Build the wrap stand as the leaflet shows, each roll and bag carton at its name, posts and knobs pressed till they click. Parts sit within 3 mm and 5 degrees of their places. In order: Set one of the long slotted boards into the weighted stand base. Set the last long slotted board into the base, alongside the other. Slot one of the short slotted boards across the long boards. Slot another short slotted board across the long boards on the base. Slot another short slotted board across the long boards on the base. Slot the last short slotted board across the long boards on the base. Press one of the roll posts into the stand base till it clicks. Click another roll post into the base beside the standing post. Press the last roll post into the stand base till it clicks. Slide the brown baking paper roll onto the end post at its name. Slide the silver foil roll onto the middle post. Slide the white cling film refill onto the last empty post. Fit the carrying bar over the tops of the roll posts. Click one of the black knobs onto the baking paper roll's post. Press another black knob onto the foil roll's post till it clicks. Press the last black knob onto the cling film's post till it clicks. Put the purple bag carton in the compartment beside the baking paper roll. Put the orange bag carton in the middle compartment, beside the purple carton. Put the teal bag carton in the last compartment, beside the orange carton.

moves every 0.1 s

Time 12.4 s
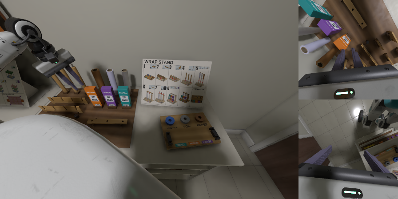C544 R619557233500600500416500555128e609501160 L402585357505598520451520415026e374547280 E534545

L453523515500483501500
L455526514498484501500
L456529513497484501500e501500504
L457530512494484501500
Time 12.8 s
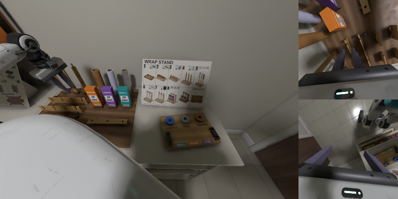C544 R619557233500600500416500555128e609501160 L382597363500599516474515405026e373546278 E534545

L458530511492485500500
L460529510491485500500
L464527509491486499500
L473520507494490499500
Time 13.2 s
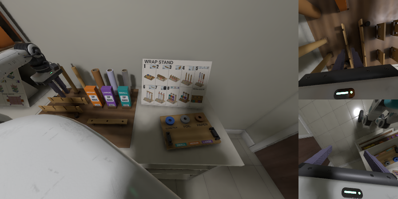C544 R619557233500600500416500555128e609501160 L365609366500600502495502400026e377542289 E534545

L483513505496494500500
L492506504498497500500
L498501502
hold
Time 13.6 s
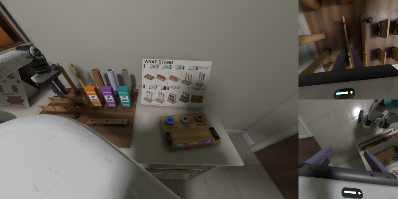C544 R619557233500600500416500555128e609501160 L361611367500600499499499400026e379540295 E534545

hold
L500506500
L500513500
L500517500
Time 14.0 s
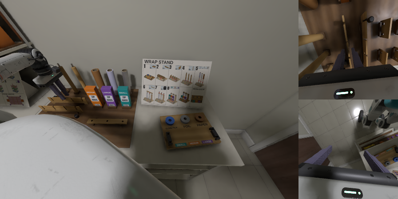C544 R619557233500600500416500555128e609501160 L361615367500600499499499400026e379541295 E534545

L500517500
L500515500501500500500
L500512500501500500474
L500507500
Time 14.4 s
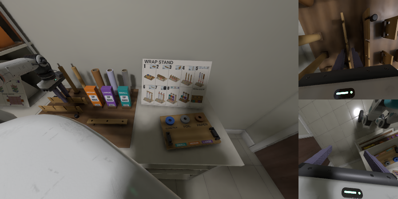C544 R619557233500600500416500555128e609501160 L361621367500600500499500400024e379541295 E534545

L501503500
hold
L500501500
hold
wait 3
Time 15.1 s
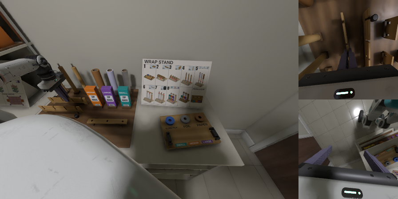C544 R619557233500600500416500555128e609501160 L361621367500600500499500400005e379541295 E534545

L500491500e499504497
L500481500
L501472500
L503466501
